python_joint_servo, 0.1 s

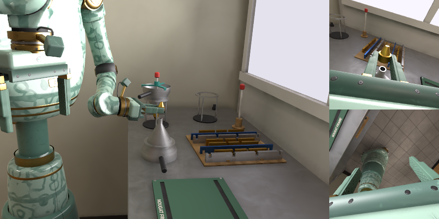R joints 76 55 -83 119 -135 108 -151, 378 -237 307, 0 0 -100, 0 -100 0, 110. L joints -5 26 -51 106 -20 -131 -31, 310 301 184, 59 79 -15, 80 -60 1, 27. Torso joints 556. Base. Camera 827 -551 473, -48 83 -28, 86 51 3
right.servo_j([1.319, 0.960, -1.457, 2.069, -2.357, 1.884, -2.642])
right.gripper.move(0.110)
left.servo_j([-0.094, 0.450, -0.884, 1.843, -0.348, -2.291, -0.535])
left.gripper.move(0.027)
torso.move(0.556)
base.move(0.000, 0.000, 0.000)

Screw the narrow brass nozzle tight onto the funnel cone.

left.servo_j([-0.081, 0.435, -0.906, 1.771, -0.409, -2.296, -0.489])
left.gripper.move(0.000)
